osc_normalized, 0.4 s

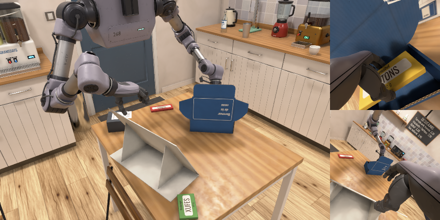R 331 -159 362, -2 26 -97, -6 96 26, 70, tips 15 5 124, 24 89 125, 5 89 125, -15 89 122, -37 88 109. L 262 378 101, 0 1 -100, -72 69 1, 66, tips 15 -6 124, 24 -87 125, 5 -87 126, -14 -88 122, -37 -88 109. Base. Camera 1044 -534 810, -69 51 -51, 61 79 -4

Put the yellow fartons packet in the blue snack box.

[0.000, 0.000, 0.000, 0.000, 0.000, 0.000, -0.44, 0.000, 0.000, 0.000, 0.000, 0.000, 0.000, 0.000, 0.000, 0.000, 0.000, 0.000, 0.000, 0.000, 0.000, 0.000, -0.018, -0.039, -0.416, -0.006, -0.011, -0.029, -0.07, -0.003, 0.013, 0.003, 0.003, -0.008, 0.000, 0.000, 0.000, 0.000, 0.000, 0.000, 0.000, 0.000, 0.000, 0.000, 0.000, 0.000, 0.000]
